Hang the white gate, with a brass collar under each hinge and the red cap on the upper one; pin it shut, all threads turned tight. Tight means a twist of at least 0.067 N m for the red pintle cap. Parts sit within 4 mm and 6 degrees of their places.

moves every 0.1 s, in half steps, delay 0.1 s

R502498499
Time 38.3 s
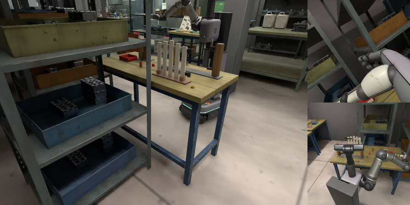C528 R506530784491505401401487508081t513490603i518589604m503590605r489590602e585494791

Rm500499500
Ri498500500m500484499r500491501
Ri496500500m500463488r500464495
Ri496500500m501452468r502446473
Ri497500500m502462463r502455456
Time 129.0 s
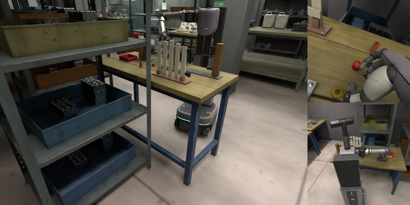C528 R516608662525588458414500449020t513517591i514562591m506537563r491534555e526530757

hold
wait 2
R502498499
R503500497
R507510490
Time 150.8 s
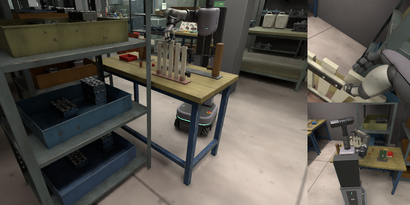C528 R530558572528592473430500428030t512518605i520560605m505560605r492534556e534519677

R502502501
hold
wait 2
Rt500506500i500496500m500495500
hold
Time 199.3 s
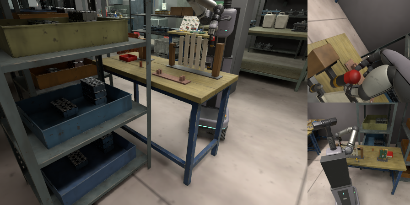C528 R604554589500600499448499414019t512518604i513561605m505537562r492534556e569484663

hold
hold
R502498501
R502498501t500504500i499498500
R502498501500508500500i499497500
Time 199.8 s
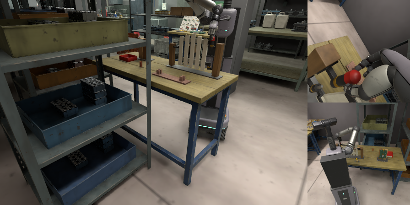C528 R604555589500600500451500413019t512518604i513561605m505537562r492534556e568485664

R502498499500518500500t501504500
R504500499500538500500t500504500i500496500
R504500499500558500500t500499500
R504500499500586500500i500496500
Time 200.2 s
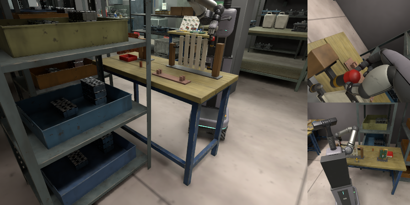C528 R603555589500600500436500423013t512521604i513558605m505537562r492534556e572483661

R502498499500608500500i500496500
R502498499500626500500t501503500i501498500
R502498501500634500500t501510498i501493498m500500498r500500498
R504500501500638500500t502516496i502488496m500500497
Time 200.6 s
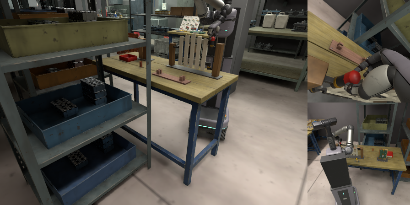C528 R603555589501600500404501472014t512520604i513556605m505537562r492534556e581481653

R504500501500638500500t502516496i502487496r500500497
R502500501502638499500i502486496m500500497
R502498501502638499500m500500497r500500498
R502498501502638499500r500500498
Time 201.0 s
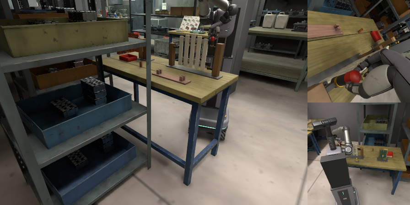C528 R604555589501600499414501551011t512523604i514555605m505537559r492534553e591486642

R502498501501632502500m500500497r500500498
R502500501501608502500
R502498501501578502500m500500498r500500498
R502498501500484500500m500500498r500500498
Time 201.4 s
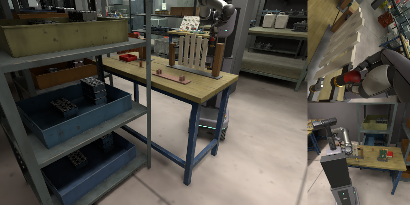C528 R604555589500600500474500597011t512523604i513555605m505537555r492534550e593494636

hold
Rm500501498r500501498
hold
hold
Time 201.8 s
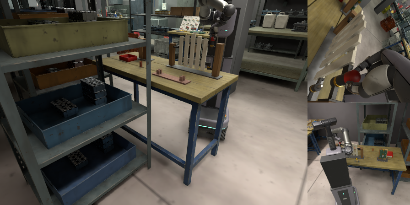C528 R604555589500600500458500591011t513523604i513555605m505537553r492534548e593493636

hold
R502498501500508500500r500501499
R501498502500518500500
R501498502500540500500
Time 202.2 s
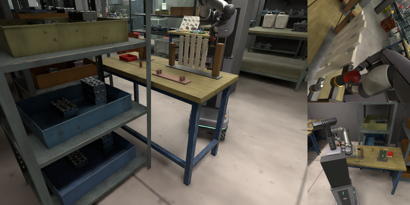C528 R604555589500600500459500591011t513523604i513555605m505538553r492535547e593493636

R501498502500562500500
R502498501500588500500
R502498501500602500500
R502498501500592500500
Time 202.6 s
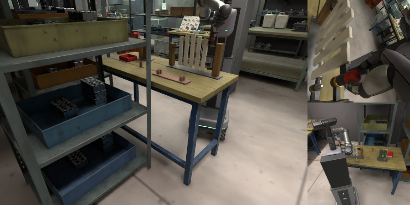C528 R604555589500600500497500600011t512523604i513555605m505538553r492536547e592495635

R501498502500570500500
R501498502500554500500e468508511
R502498501500548500500e462514513
R502498501500546500500e458518514
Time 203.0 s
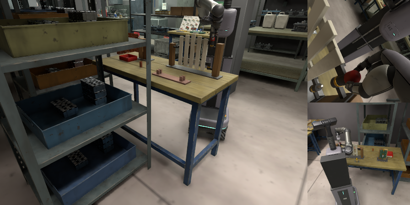C528 R604555589500600500542500591011t512523604i513555605m505538553r492536547e585497638

R501498502500546500500
R501498502500546500500e457516518
R502498501500546500500
R502498501499546498500e457516523
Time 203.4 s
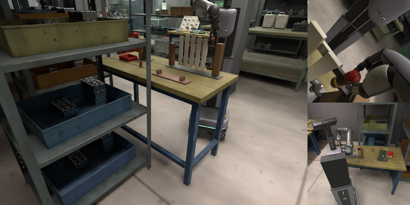C528 R604555589500600500562500578011t512523604i513555605m505538553r492536547e580499640

R502498501499544498500e457518525
R502498501500498500500e502500499
hold
Rt504514496
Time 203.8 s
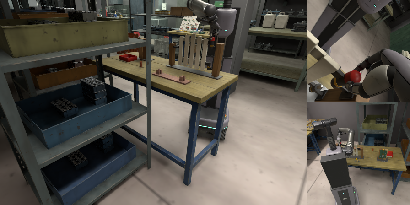C528 R604555589501600499573500569011t512523604i513555605m505538553r492536547e574501643

hold
hold
Rt501513496i501488496
Rt501506499i501494499
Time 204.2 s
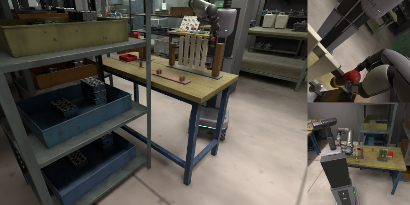C528 R604555589500600500569500572011t513523604i513555605m505538553r492536547e577500641

Rt500499500i500501500
Rt500498500i500502500
Rt500497500i500503500
Rt500496500i500503500
Rt500496500i500504500m500499503r500499503
Rm500499506r500499504
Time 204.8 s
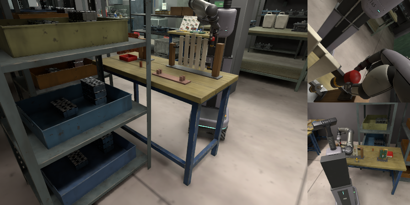C528 R604555589500600500569500572016t513520604i513558605m505538553r492536547e577500641

Rm500498506r500499504
Ri500501500m500500506r500499505
Ri500501500m500500504r500499505
hold
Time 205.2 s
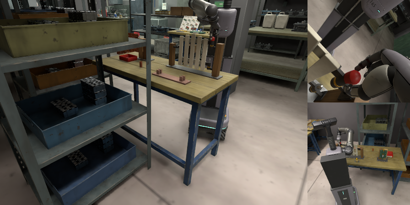C528 R604555589500600500569500572020t513517604i513561605m505536559r492535551e577500641

hold
R502498501500494500500m500500501
R502498501500484500500
R502498501500464500500
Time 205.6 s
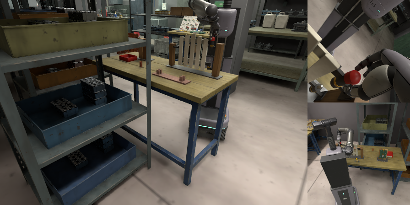C528 R604555589500600500569500573020t513517604i513562605m505536562r492534555e577500641

R502498501500442500500
R504498501501416502500
R504498501499396502500
R504498501499382502500
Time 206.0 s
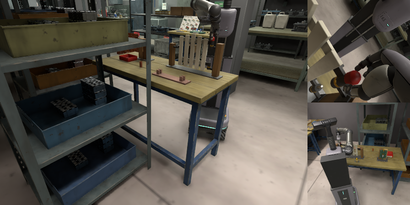C528 R604554589500600500537500593020t513517604i513562605m505536562r492534555e583501637

R504498501500374500500e544476488
R504498501500368500500e552448502
R502496501501366502500e552428516
R501498502501366502500
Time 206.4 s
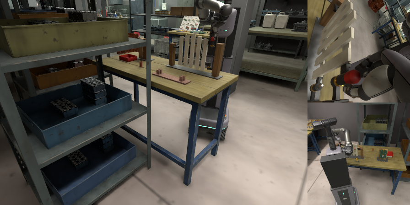C528 R604555589500600499474501597020t513517604i513562605m505536562r492534555e589497635

R501498504502366501500
R499498502502368499500
R501498502500368500500
R501498502500368500500e456462558
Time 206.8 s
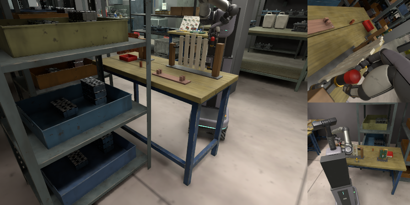C528 R604555589500600500413500550020t513517604i513562605m505536562r492534555e591487641

R502498501500366500500
R502498501501366502500
R502498501501370502500
R502498501498388501500
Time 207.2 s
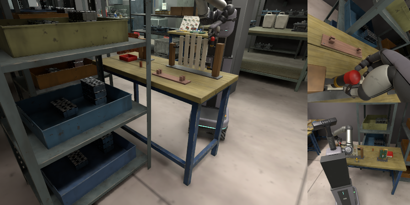C528 R604554589500600500404500474020t513517604i513562605m505536562r492534555e583482651

R502498501498410501500
R502498501500426500500
R504498501501436502500
R502498501500456500500
